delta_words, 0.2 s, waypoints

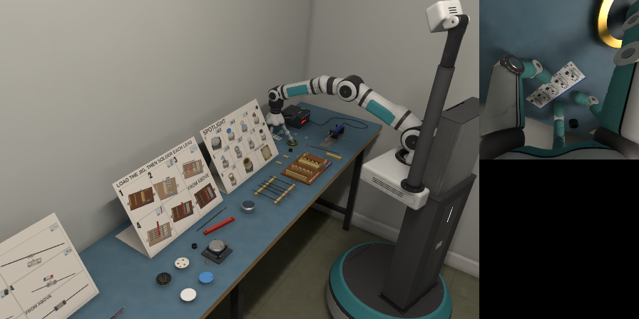R 199 1105 1977, 0 100 0, -83 0 -56, 47, tips 0 -32 133, 113 -37 129, 19 26 133, -19 25 132, -113 -37 129. Base. Camera 1105, 1 53 84, 100 -1 0

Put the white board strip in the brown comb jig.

R right 1 down 2 open 1t500499500i500500500m499500500r500500500l500500500 B500500500
